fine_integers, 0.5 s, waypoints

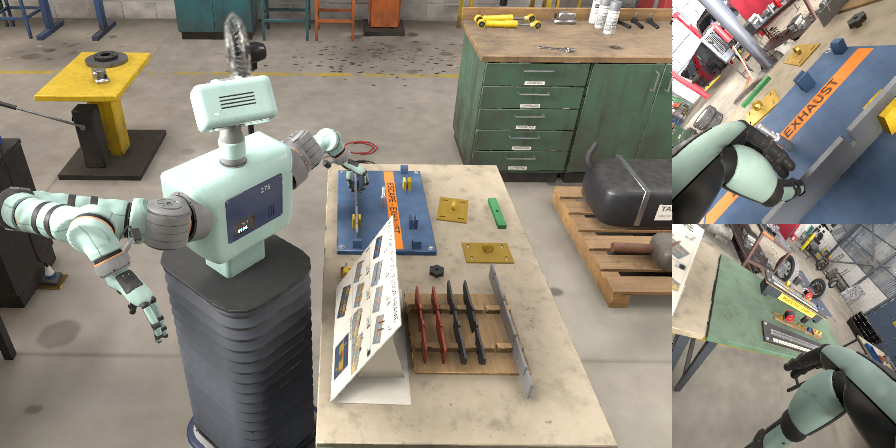R 255 -430 354, 0 0 -100, 100 0 0, 81, tips 13 -10 103, 18 89 104, 3 90 105. L -53 562 80, 4 -3 -100, -80 -61 -1, 12, tips 13 -27 105, 16 -51 105, 4 -51 105. Base. Camera 1072 -806 1151, -55 61 -57, 74 67 0
25519,-42958,35416,-22210,-22210,-19,8060,1272,-1037,10330,1783,8906,10425,339,8967,10526,-5345,56191,7986,28078,-13907,691,1163,1274,-2694,10505,1557,-5136,10498,416,-5098,10485,0,0,0

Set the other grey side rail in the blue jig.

25538,-42934,35426,-22206,-22212,-17,8060,1270,-1024,10334,1785,8896,10429,337,8961,10529,-2314,59767,12511,28070,-13912,721,2835,1275,-1897,10442,1760,-5954,10516,315,-5990,10542,1,-4,-3
